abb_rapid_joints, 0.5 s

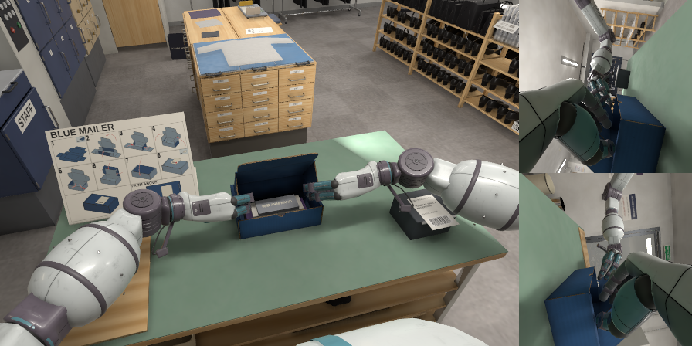R joints 60 46 -52 104 118 -34 -114, 700 -21 924, 62 56 -55, -41 83 38, 23, tips 20 35 153, 30 77 155, 6 81 154. L joints 59 59 -50 96 143 -47 -136, 703 195 923, 60 -58 -56, 43 82 -38, 23, tips 20 -34 153, 29 -76 155, 6 -77 154. Torso joints 481. Base. Camera 89 253 1535, 76 -14 -64, -21 -98 -3
T_ROB_R: MoveAbsJ [59.8,45.5,-52.3,103.7,117.9,-33.6,-114.2], vmax, fine, tool0;
T_ROB_R: g_MoveTo 23.3;
T_ROB_R: Set_thumb [20.2,34.9,152.6];
T_ROB_R: Set_index [29.7,76.6,154.8];
T_ROB_R: Set_middle [6.4,80.6,154.0];
T_ROB_L: MoveAbsJ [59.1,58.7,-50.4,96.3,143.1,-47.4,-136.0], vmax, fine, tool0;
T_ROB_L: g_MoveTo 22.8;
T_ROB_L: Set_thumb [19.6,-33.6,152.8];
T_ROB_L: Set_index [28.9,-76.4,154.7];
T_ROB_L: Set_middle [6.2,-77.3,154.2];
Set_torso [481.2];
Set_base [0.0,0.0,0.0];

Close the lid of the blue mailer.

T_ROB_R: MoveAbsJ [59.0,46.9,-52.4,106.5,116.8,-32.3,-112.7], vmax, fine, tool0;
T_ROB_R: g_MoveTo 22.3;
T_ROB_R: Set_thumb [21.4,37.0,153.4];
T_ROB_R: Set_index [29.7,79.7,154.8];
T_ROB_R: Set_middle [6.4,79.0,154.0];
T_ROB_L: MoveAbsJ [57.3,60.3,-49.6,99.1,143.4,-46.2,-136.1], vmax, fine, tool0;
T_ROB_L: g_MoveTo 22.9;
T_ROB_L: Set_thumb [20.8,-36.3,153.2];
T_ROB_L: Set_index [29.7,-79.2,154.8];
T_ROB_L: Set_middle [6.3,-78.6,154.4];
